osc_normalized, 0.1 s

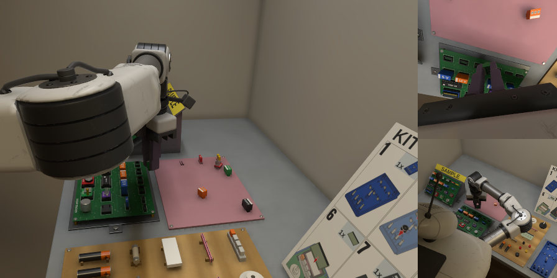R 691 107 920, 0 0 -100, 32 -95 0, 13. Camera 496 -552 1293, 41 81 -41, 91 -42 7

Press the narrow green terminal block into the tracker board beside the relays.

[-0.015, 0.057, -0.002, 0.000, 0.000, 0.306, 0.99]
